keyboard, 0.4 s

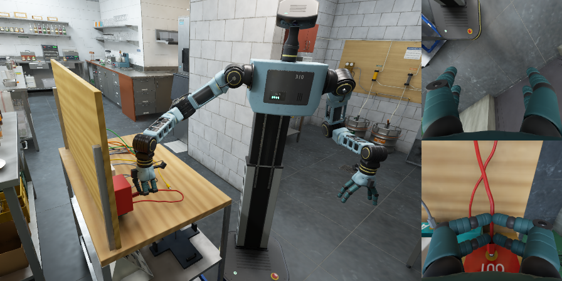R -236 573 766, -5 100 -4, 63 0 -78, 0, tips 19 -7 110, 19 8 110, -19 9 110, -19 -9 110. L 673 587 821, 0 100 0, 100 0 -6, 112, tips 19 66 131, 19 -66 131, -19 -66 131, -19 66 131. Base. Camera 1540, 2 39 92, 100 -5 0

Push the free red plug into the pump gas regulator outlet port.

R> a7 r1 s5 L> d1 w1
